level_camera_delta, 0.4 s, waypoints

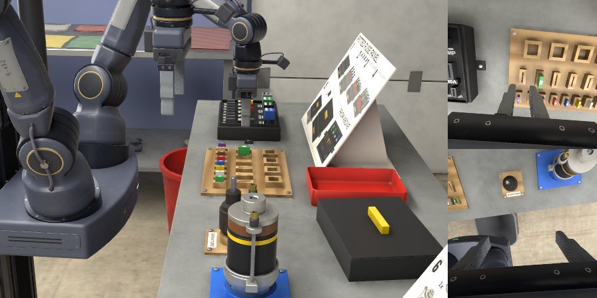R -79 305 1032, 0 100 0, -7 0 -100, 110. L 63 497 1497, 0 100 0, -2 0 -100, 22. Base. Camera 596, 1 36 93, 100 -2 0

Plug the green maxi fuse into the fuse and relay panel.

R500500500 L496544460500500500500 B500500500
